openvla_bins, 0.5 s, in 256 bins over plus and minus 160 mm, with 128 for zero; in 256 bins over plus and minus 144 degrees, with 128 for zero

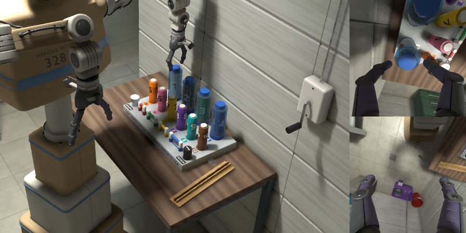R -235 33 1423, -4 79 61, 61 -47 65, 126, tips 0 -74 146, 0 74 147. L 7 -232 2248, -4 79 61, -61 46 -64, 62, tips 0 39 146, 0 -39 146. Base. Camera 1410, 4 -79 -61

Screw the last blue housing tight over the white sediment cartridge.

127 128 128 128 128 128 255 128 128 128 128 128 128 129 103 109 128 128 128 151 128 132 128 128 125 128 128 128 128
